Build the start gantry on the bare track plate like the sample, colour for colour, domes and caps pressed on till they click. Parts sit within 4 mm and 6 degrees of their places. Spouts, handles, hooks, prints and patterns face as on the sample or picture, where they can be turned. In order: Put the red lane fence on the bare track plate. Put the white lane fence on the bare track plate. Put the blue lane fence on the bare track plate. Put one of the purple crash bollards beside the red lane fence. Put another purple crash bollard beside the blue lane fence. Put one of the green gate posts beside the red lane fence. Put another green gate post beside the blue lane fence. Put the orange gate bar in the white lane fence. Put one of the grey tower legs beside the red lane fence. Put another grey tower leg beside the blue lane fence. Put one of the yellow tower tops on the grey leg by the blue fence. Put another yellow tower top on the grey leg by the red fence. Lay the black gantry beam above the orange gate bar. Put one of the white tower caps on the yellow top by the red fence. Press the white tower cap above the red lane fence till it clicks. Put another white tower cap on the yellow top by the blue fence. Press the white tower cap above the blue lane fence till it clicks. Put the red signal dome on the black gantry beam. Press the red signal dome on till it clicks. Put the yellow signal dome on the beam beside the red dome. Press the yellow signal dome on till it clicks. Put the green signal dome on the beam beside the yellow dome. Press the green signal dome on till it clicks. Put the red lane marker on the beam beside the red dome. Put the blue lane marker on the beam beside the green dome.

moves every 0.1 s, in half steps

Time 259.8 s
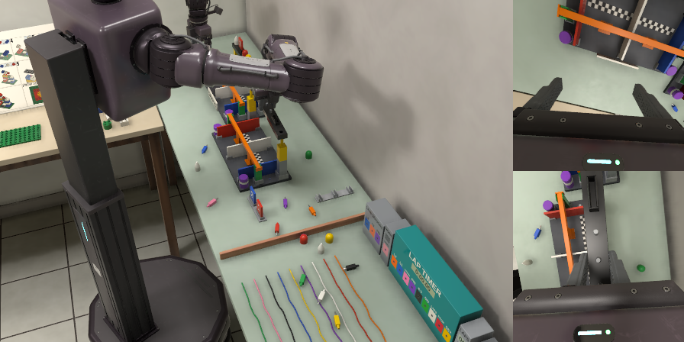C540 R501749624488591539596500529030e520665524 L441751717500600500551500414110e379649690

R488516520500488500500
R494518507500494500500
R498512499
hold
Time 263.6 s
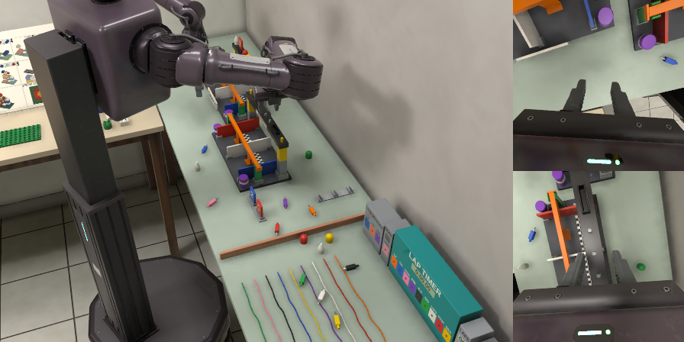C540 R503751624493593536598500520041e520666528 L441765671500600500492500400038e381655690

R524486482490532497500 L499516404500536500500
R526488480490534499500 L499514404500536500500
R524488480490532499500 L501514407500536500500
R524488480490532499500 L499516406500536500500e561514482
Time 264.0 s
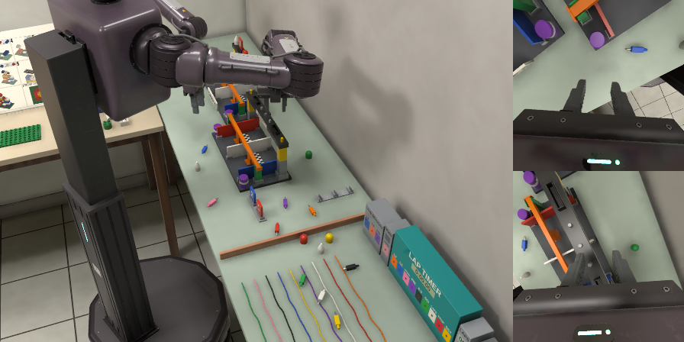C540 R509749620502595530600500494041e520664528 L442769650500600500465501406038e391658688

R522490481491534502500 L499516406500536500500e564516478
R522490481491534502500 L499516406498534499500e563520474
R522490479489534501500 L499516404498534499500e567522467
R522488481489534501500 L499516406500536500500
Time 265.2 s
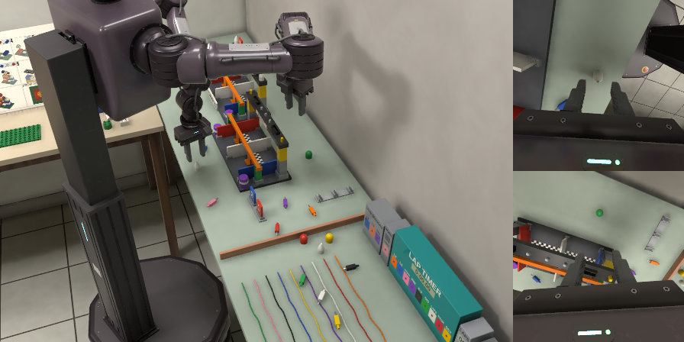C540 R524742607505600505566501425041e521655533 L442784603500600500417500445038e425674664

R514486485495528505500e500474508 L498514499
R514488487494526507500e499478510
R511488489496524505500e498474508
R507492489497520503500e497480510
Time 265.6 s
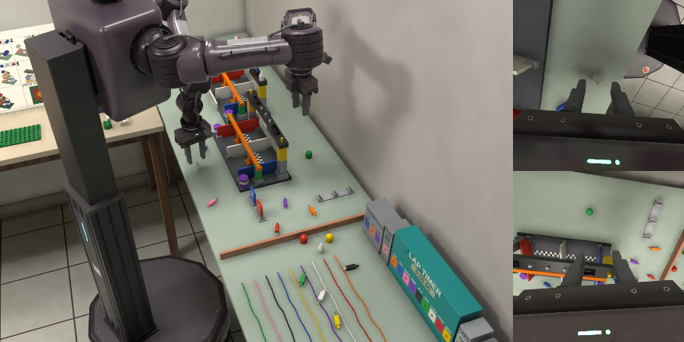C540 R527740605502600501550500414041e520649534 L442785603500600500417500445038e426676663

R507490491497514503500e498482508
R504492493497510503500e498484506
R501496496499506502500
hold
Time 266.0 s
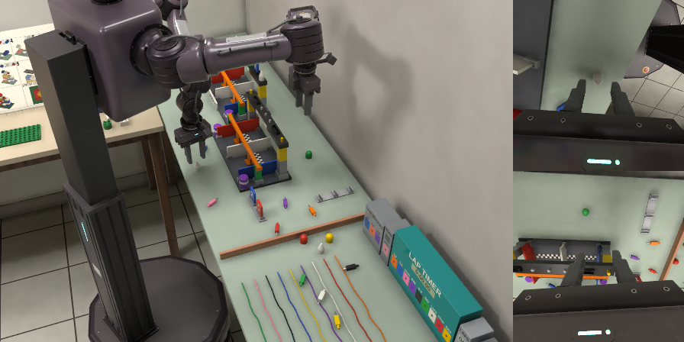C540 R529739603500600500544500410041e520646534 L442785603500600500417500445038e425676663

R496498501
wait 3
R496498501
L498500501
R496498501
hold
hold
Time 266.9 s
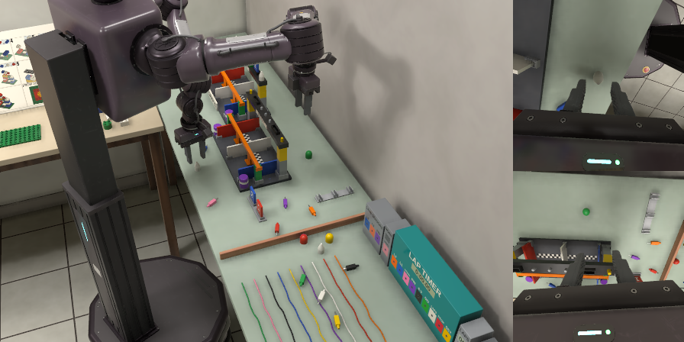C540 R528739604500600500545500411041e520646534 L442785603500600500417500445038e425676663

hold
L496512501
L496526501
L496534499
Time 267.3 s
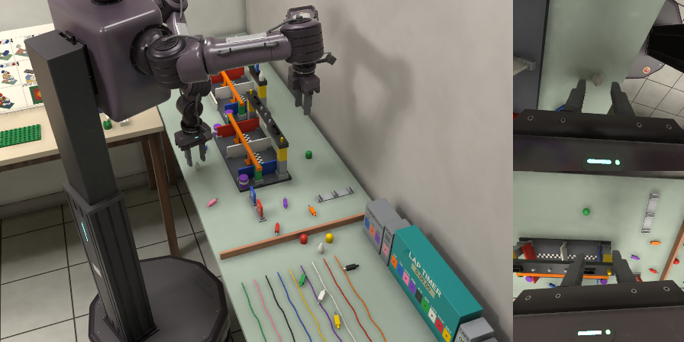C540 R528739604500600500545500411041e520646534 L441789603500600500417500445038e425677663

L498536499
L498530499e500514492
L498522501e502506494
hold
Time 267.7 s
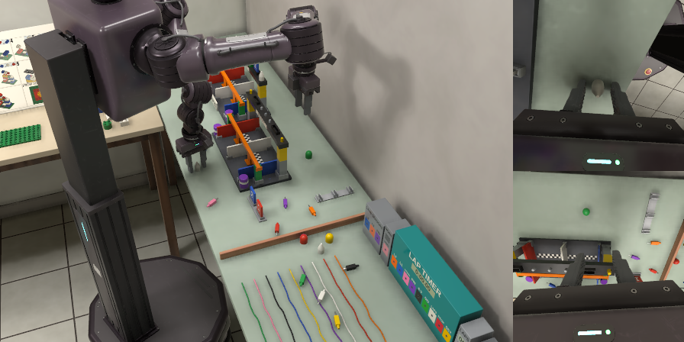C540 R528739604500600500545500411041e520646534 L442795603500600500417500445038e425681661

hold
R496498501
L498500499
L498500499500500500470
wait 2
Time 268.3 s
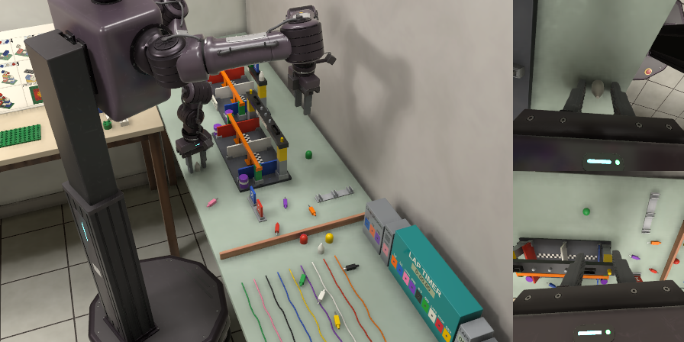C540 R528739604500600500545500411041e520646534 L442795603500600500417500445036e425681661

hold
hold
hold
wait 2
L498486501
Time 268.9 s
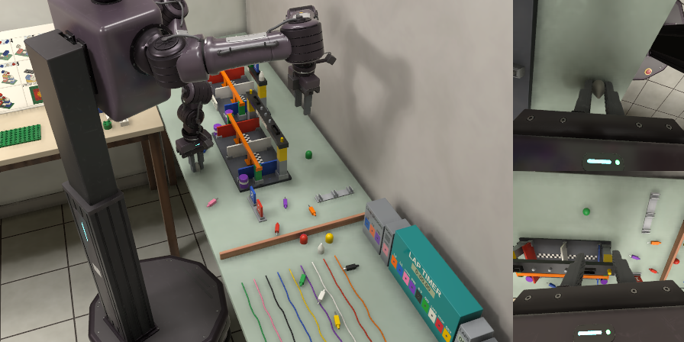C540 R528739604500600500545500411041e520646534 L442795603500600500417500445018e425681661

L498470501
L502456507
L511446513
L521438531500504500500
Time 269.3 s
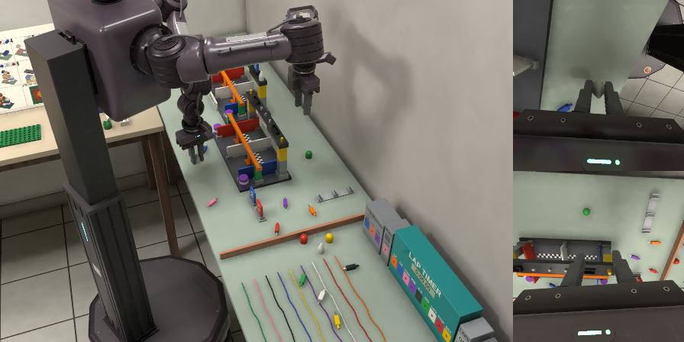C540 R528739604500600500545500411041e520646534 L443786604500600500417500445018e425676664

L533434544500506500500e492438531
L543436555500508500500e488436530
L548440565500508500500e482442528
L552446568500508500500e480446526
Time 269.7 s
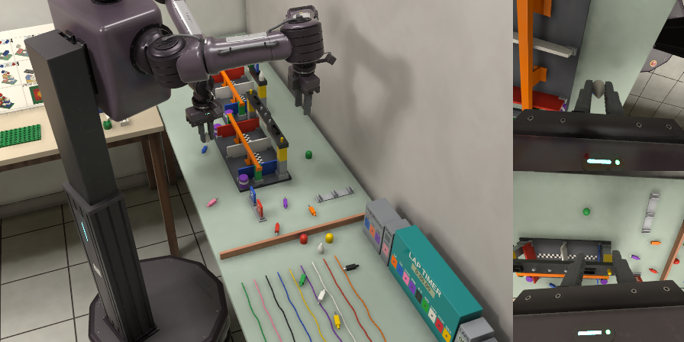C540 R528739604500600500545500411041e520646534 L452772617500600500414500450018e422662670

L555448571500510500500e482450520
L557448572500510500500e486454513
L555452571500510500500
L555452571501510498500
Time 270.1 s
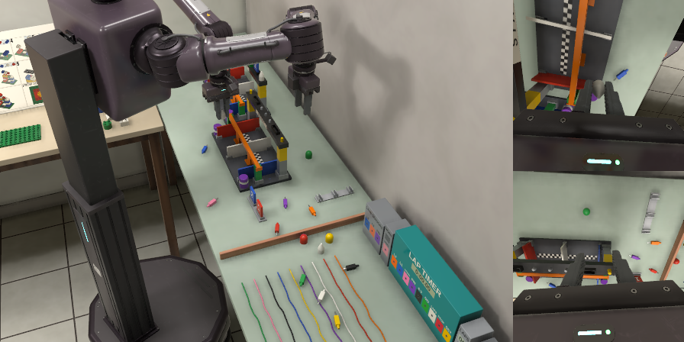C540 R528739604500600500545500411041e520646534 L465761633500600500410500457018e418652674

L555452571501508498500
L553452571502508501500
L550454568502508501500
L546458560500508500500e509476488
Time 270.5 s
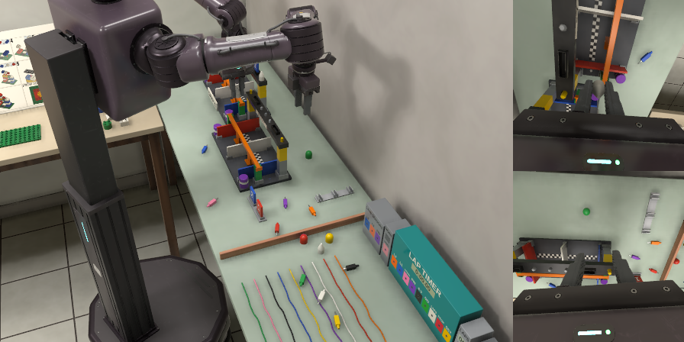C540 R528739604500600500545500411041e520646534 L478751648500600500407500463018e418646674

L540462552501508498500e512476485
L532470542501506498500
L526480534500504500500
L515496523
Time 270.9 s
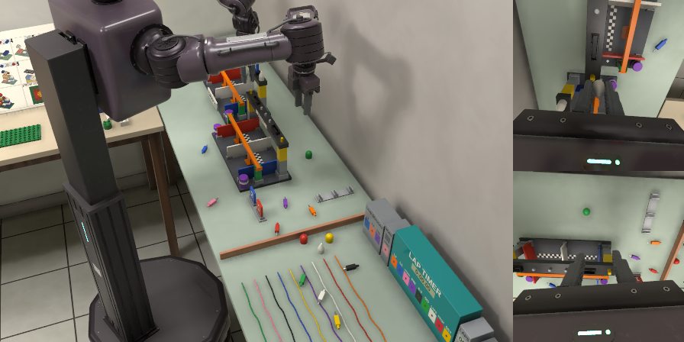C540 R528739604500600500545500411041e520646534 L486744658500600500406500467018e420642671

L505510512
L501510504
hold
L496500499
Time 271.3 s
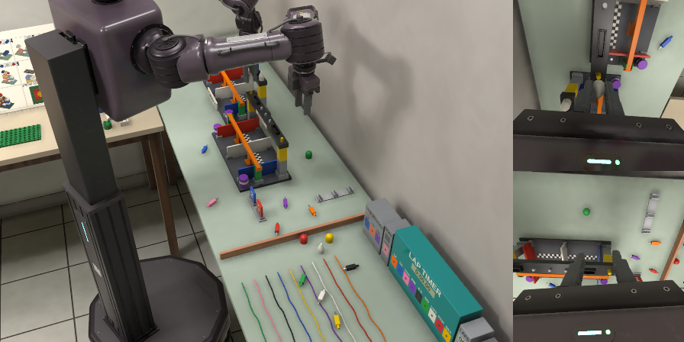C540 R528739604500600500545500411041e520646534 L487746660500600500405500467018e421643671

hold
hold
hold
L496518501500502500500
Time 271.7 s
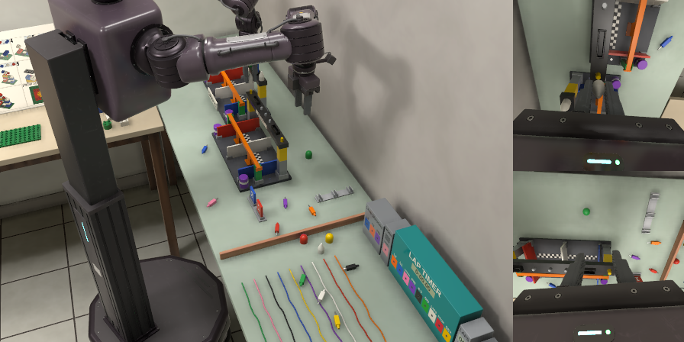C540 R528739604500600500545500411041e520646534 L487746660500600500405500467018e421643671

L495538503
L497536503
L498524501
L496516499
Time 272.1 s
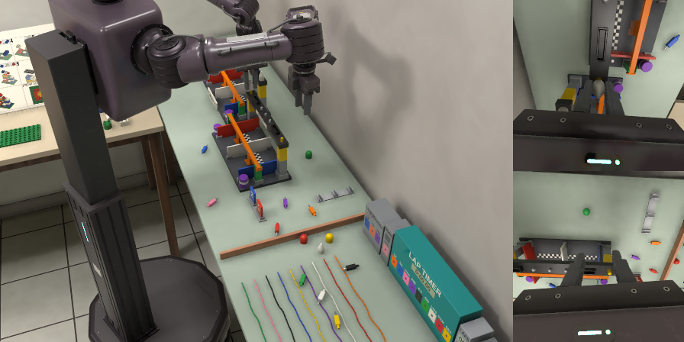C540 R528739604500600500545500411041e520646534 L487754660500600500405500468018e422647670

L496512499
L496508499
hold
hold
hold
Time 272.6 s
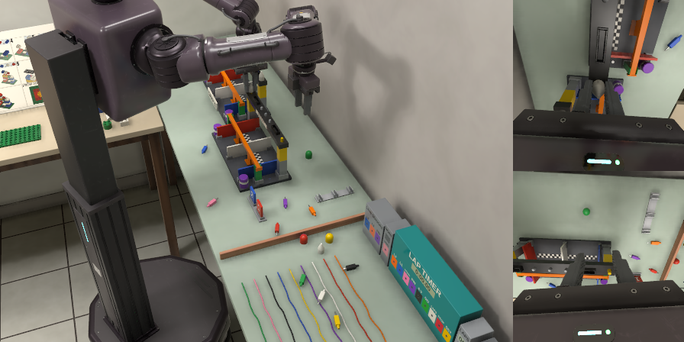C540 R528739604500600500545500411041e520646534 L487755660500600500405500468018e422649670

L496504499
L496512499
L496516499
L496514499
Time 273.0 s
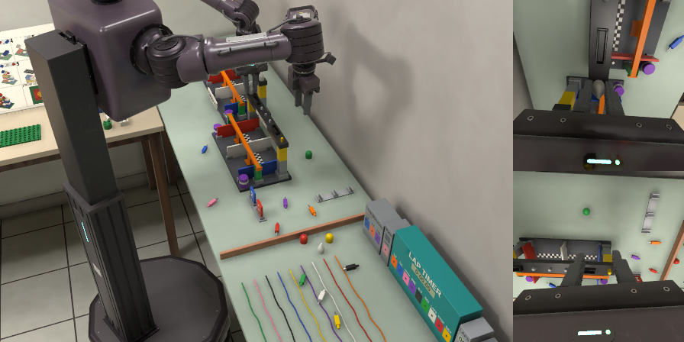C540 R528739604500600500545500411041e520646534 L487757660500600500405500468018e423650670

L494518498
L494522498
hold
L496514501
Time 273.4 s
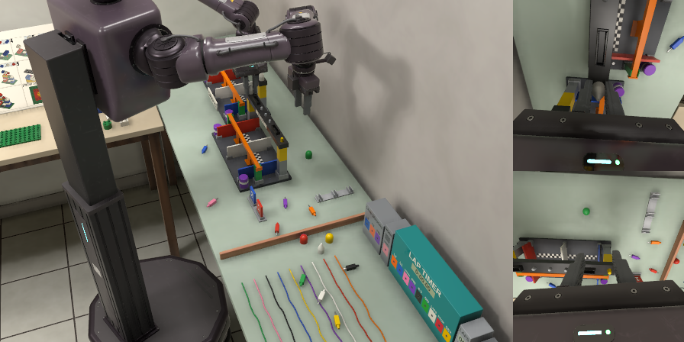C540 R528739604500600500545500411041e520646534 L487758660500600500405500468018e423651669

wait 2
L496508501500500500510
L496502501500500500509
L496500501
hold
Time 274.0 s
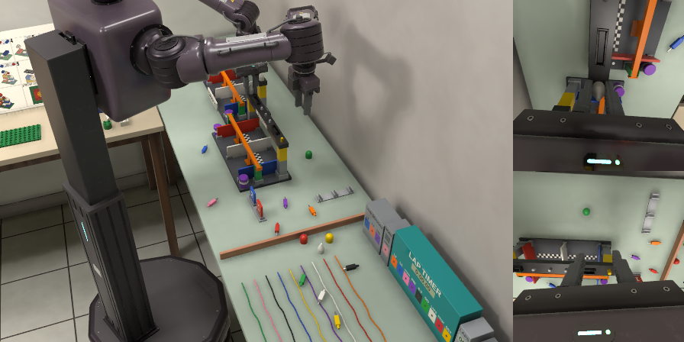C540 R528739604500600500545500411041e520646534 L487758660500600500405500468020e423651670

L496498499
L496494499
L496478499
L496462501
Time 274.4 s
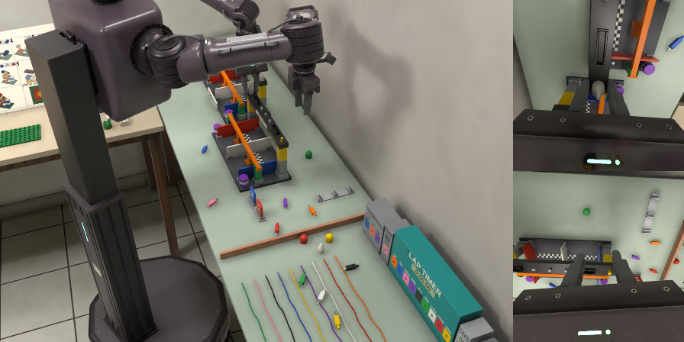C540 R528739604500600500545500411041e520646534 L487756660500600500405500468028e423650670

L496454501
L496456499e496472499
L496474499
hold
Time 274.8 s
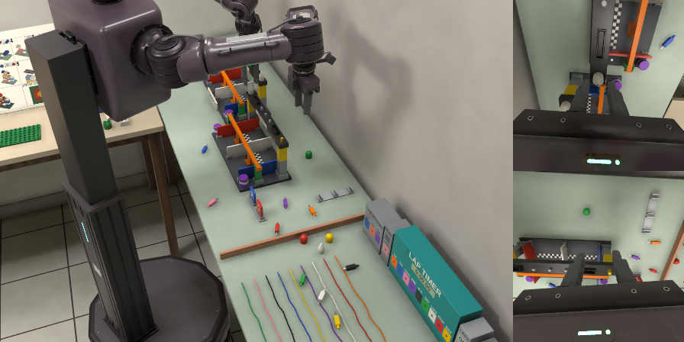C540 R528739604500600500545500411041e520646534 L487748660500600500405500468027e421644671

hold
L498500501500500500473
hold
L496500499
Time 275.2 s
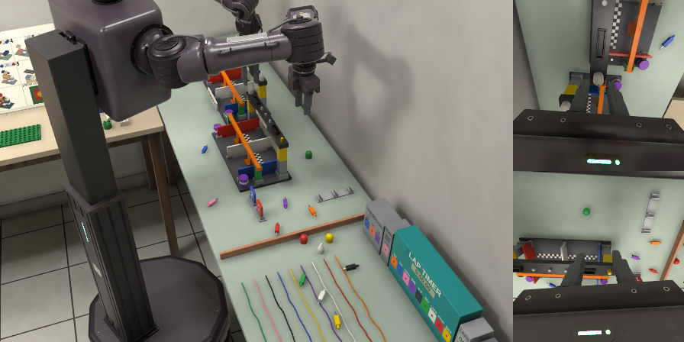C540 R528739604500600500545500411041e520646534 L487748660500600500405500468027e421644670

L496502499
hold
L498504501
L496508501
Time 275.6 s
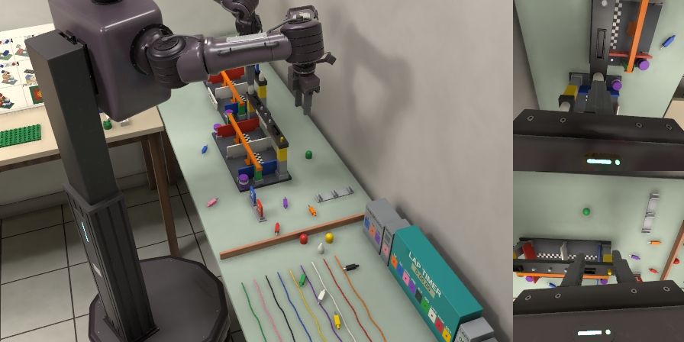C540 R528739604500600500545500411041e520646534 L487749660500600500405500468000e421645670

L496512501
L494518500
L492522500
L492526500
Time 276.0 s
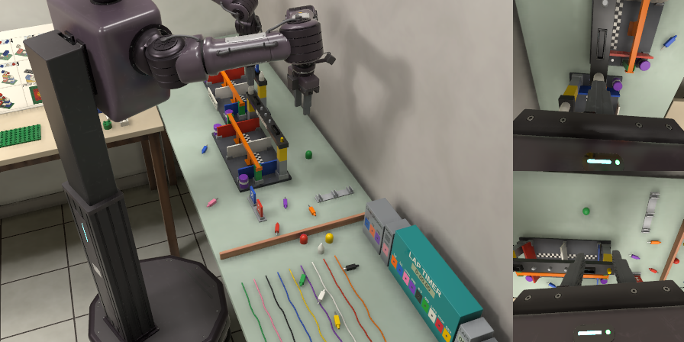C540 R528738603500600500545500411041e520646534 L487749660501600500405501468000e421645670

L494530500
L492534500
L490536499
hold
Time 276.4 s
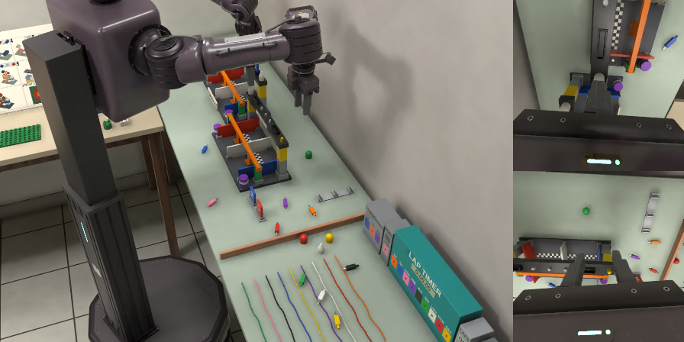C540 R528739603500600500545500410041e520646535 L488750660501600501405501468000e422646670

hold
L492526500
L492516500
L494506500
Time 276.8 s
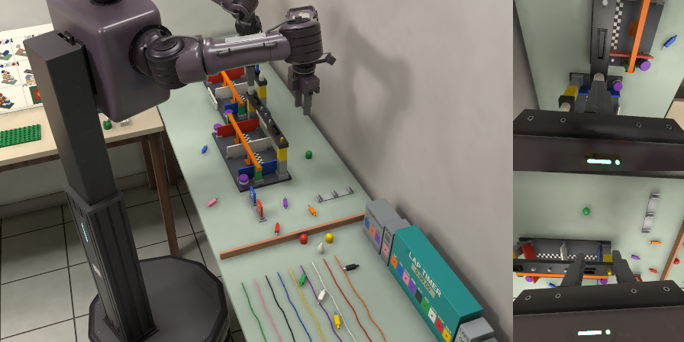C540 R528739604500600500545500411041e520646535 L488749660500600500405500468000e422646670

L494498500
L494496498
hold
hold
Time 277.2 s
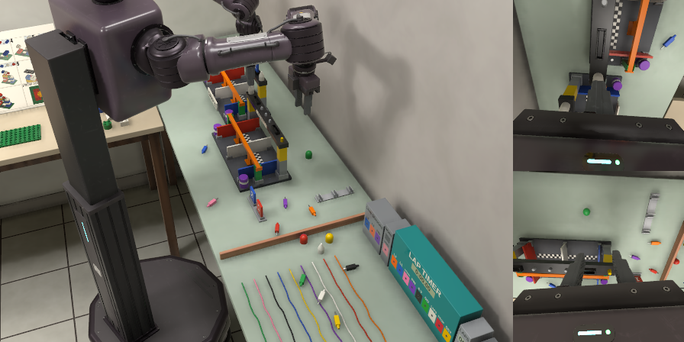C540 R528739604500600500545500411041e520646534 L487749660500600500405500468000e421645670

hold
R498512491500502500497e500500508 L496494499500500500525
R499526481e499498502 L498488501
R499534466500502500500e500502484 L498478499
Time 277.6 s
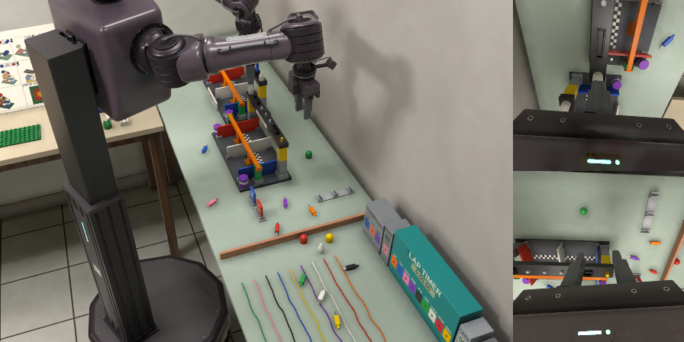C540 R528743601500600500544500410041e520645533 L487747660499600500405500468000e421644670

R501538452500504500500 L496470501
R503540435501506498500 L487464511
R504540418501506498500 L475466524
R505538408500508500500 L461482543e467482522
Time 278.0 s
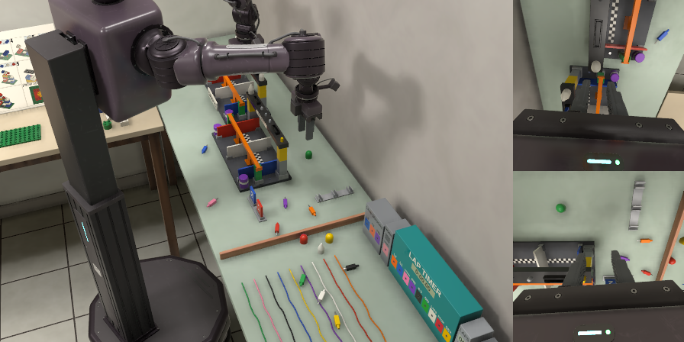C540 R530752585500600500540500408038e520649522 L484740664500600500405500468025e417640673

R506536404500508500500e488524424 L448500560e459490528
R504532404500508500500 L441510573e452500532
R504530402500508500500 L437512578e448502531
R507530400500508500500 L437512578
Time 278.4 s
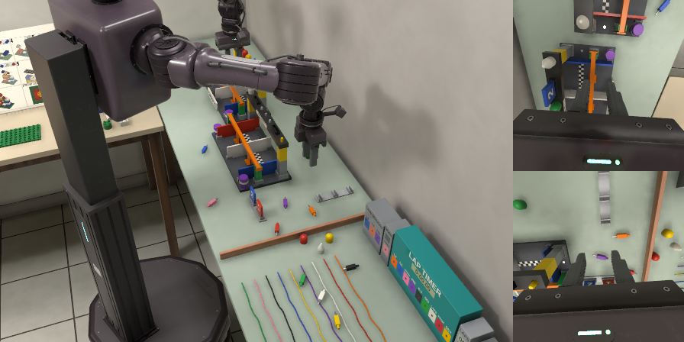C540 R532759563500600501534501406038e515653503 L471742680500600500405500468025e406639680

R507528400500510500500 L438514576e446518529
R507528400500510500500 L436516574e445526528
R505530400498508499500e461520439 L439516572e450528524
R505530400498508499500 L444516568500500500500e458524517
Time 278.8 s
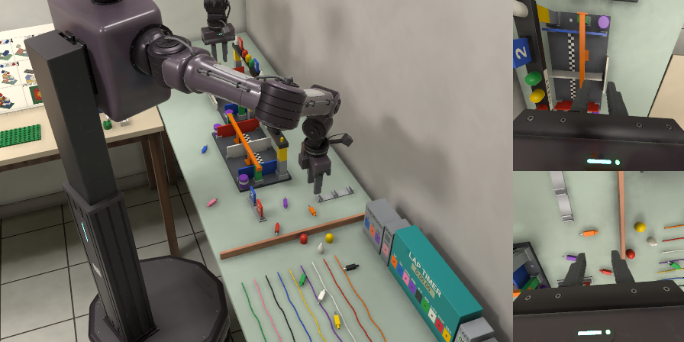C540 R534766541500600500527500404038e506657486 L458746697500600500405500468025e393643686

R507530400500508500500 L450516561
R507532407500508500500 L458516549
R506534408500508500500 L466516540
R505536421501508498500 L473514532e484522506
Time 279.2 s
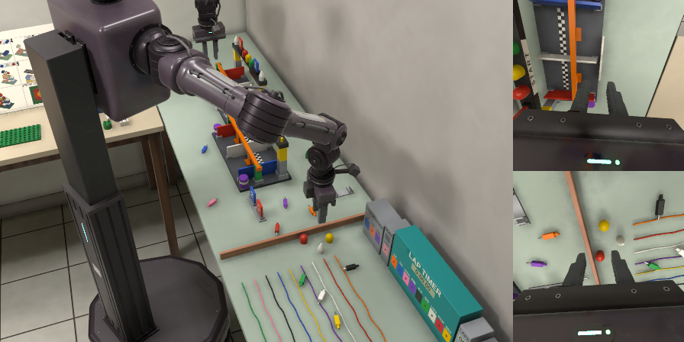C540 R536774520500600500521500402038e498658477 L450750707500600500405500468025e386646688

R503536435 L479514523
R501536451500504500500 L486508513
R501536467
R500530484
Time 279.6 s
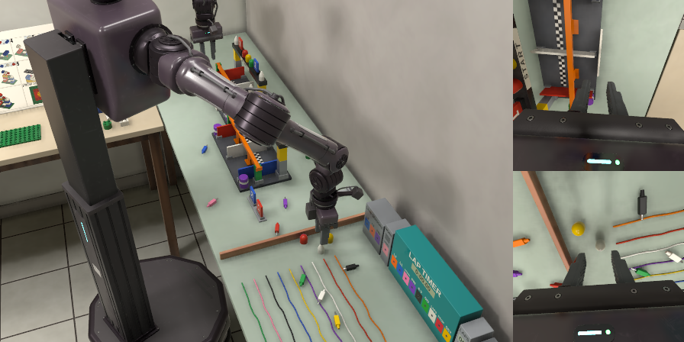C540 R537783510500600500518500402038e497658476 L448751710500600500405500468025e384648689

R498522493
R498512499
hold
hold
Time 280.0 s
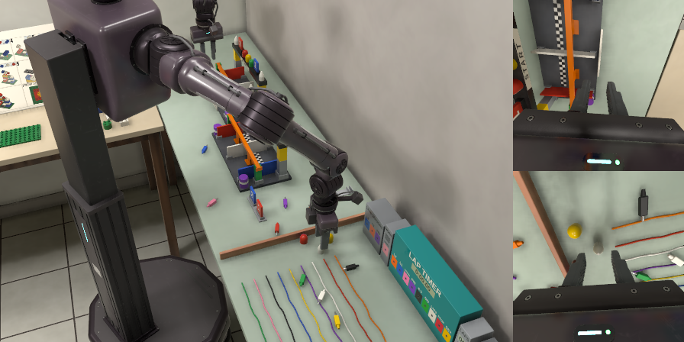C540 R537785510500600500518500402038e499659478 L448751709500600500405500468025e384648689

hold
R498510501498502499500
R498526501
R498534501e516514523
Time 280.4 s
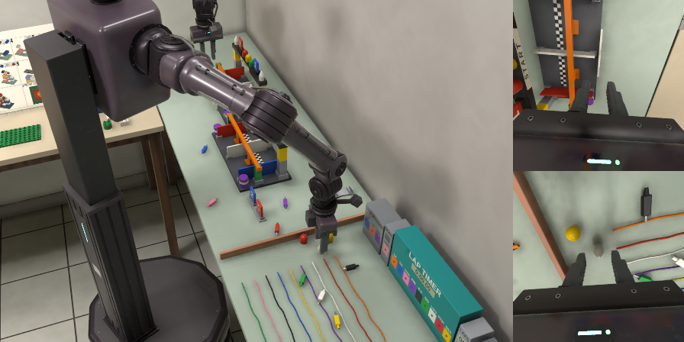C540 R537789510500600499518499402038e501660480 L448751709500600500405500468025e384648689

R496536501e515518521
R496530499
R498518501
R498508499
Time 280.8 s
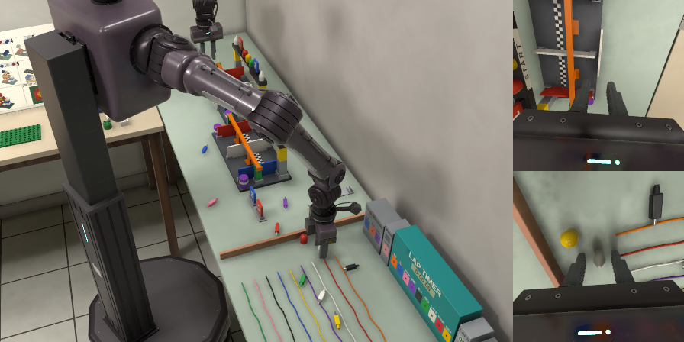C540 R536795510500600499518500402038e503663483 L448751709500600500405500468025e384648689

hold
hold
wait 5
R498498499501500498470
hold
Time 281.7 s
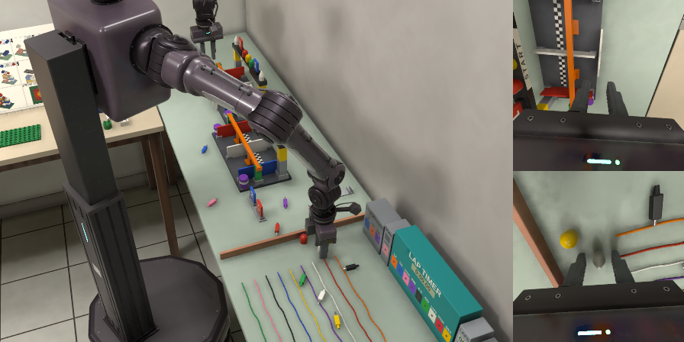C540 R537795510500600500518500402038e503663483 L448751709500600500405500468025e384648689

hold
hold
hold
hold
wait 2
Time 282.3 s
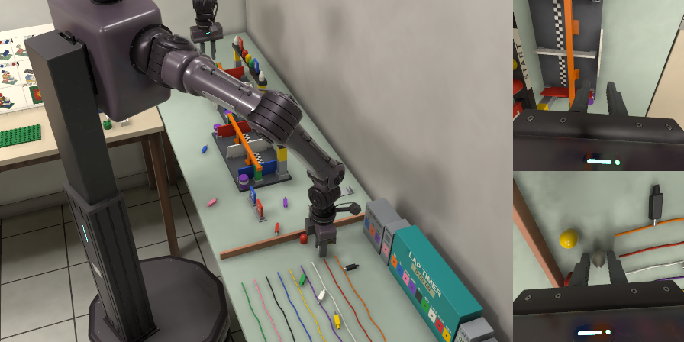C540 R536795510500600500518500402019e503663483 L448751709500600500405500468025e384648689

hold
hold
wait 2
R498484499
R498470501
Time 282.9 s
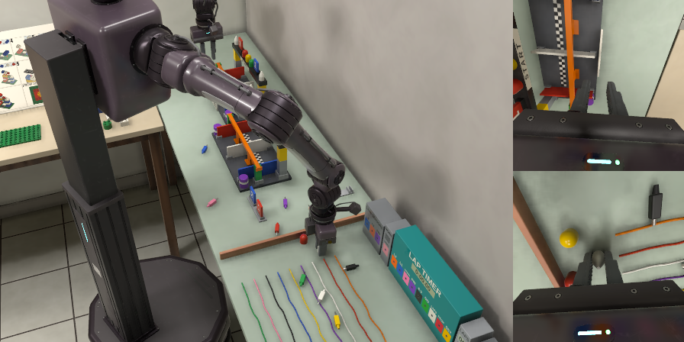C540 R537794510500600500518500402018e503662482 L448751709500600500405500468025e384648689

R495456509500504500500
R493444519500510500500
R486440536500518500500
R481440553500526500500
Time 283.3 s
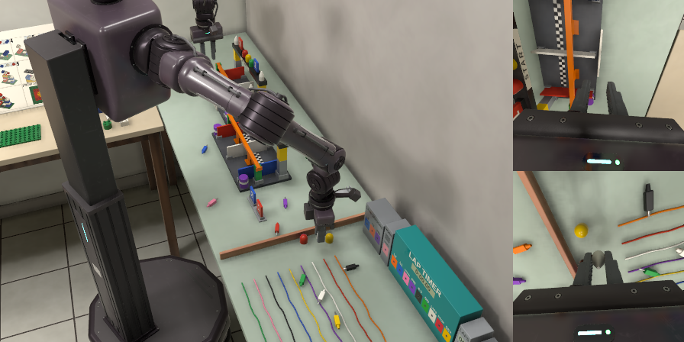C540 R535783514501600500510500400018e498659477 L448751709500600500405500468025e384648689

R479444563500532500500
R478452566499536502500
R478456571500536500500
R477460570500534500500
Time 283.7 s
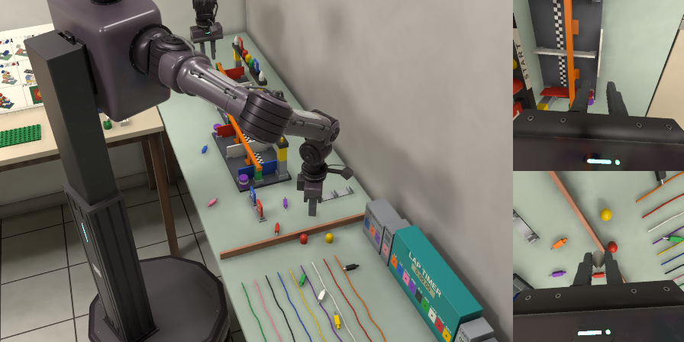C540 R531772529500600500484500401018e499658478 L448751710500600500405500468025e384648689

R477464568500536500500
R477466568500536500500
R477466568500536500500
R477466570500536500500
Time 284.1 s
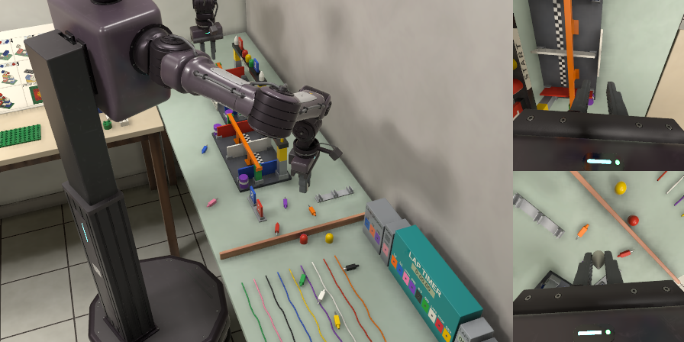C540 R526764544500600500457500410018e504659483 L448751709500600500405500468025e384648689

R477466570500536500500
R477466568500536500500e534498549
R477468568500536500500e535496555
R475468568500536500500e532500557
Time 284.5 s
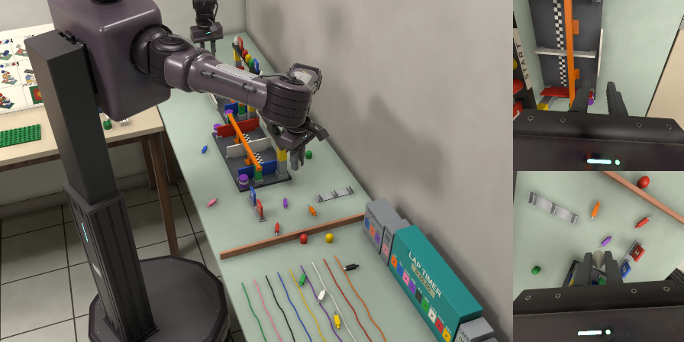C540 R521757560501600500434500425018e510659493 L448751710500600500405500468025e384648689

R475466568500536500500e531500562
R477466568500536500500e529496562
R478468566500536500500e526492563
R479468563500534500500e525480569
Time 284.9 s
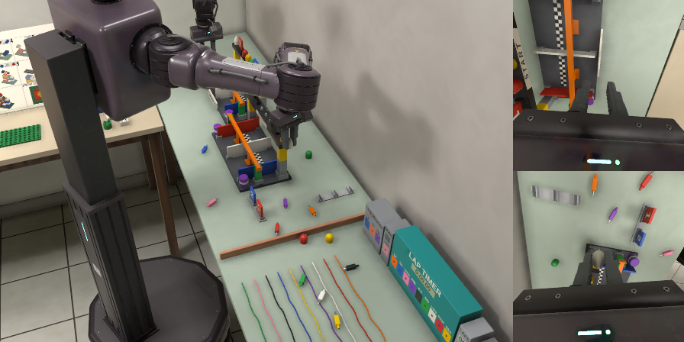C540 R516750576500600500416500446018e516658506 L448751710500600500405500468025e384648689

R482470557500530500500e520472564
R484474550500526500500e515468560 Le509502498
R485480539500522500500e509468550
R487488532500518500500e506474545
